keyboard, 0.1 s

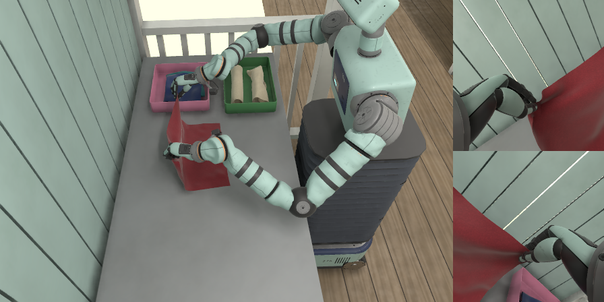R -202 890 1026, -43 90 0, -90 -43 -2, 0, tips 12 33 106, 17 44 106, 2 43 107. L -194 905 748, -42 86 30, 90 44 2, 0, tips 13 -34 103, 17 -45 104, 4 -44 104. Base. Camera 1067, -1 76 65, 100 2 0

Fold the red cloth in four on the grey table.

R> a7 f6 s1 L> a8 f6
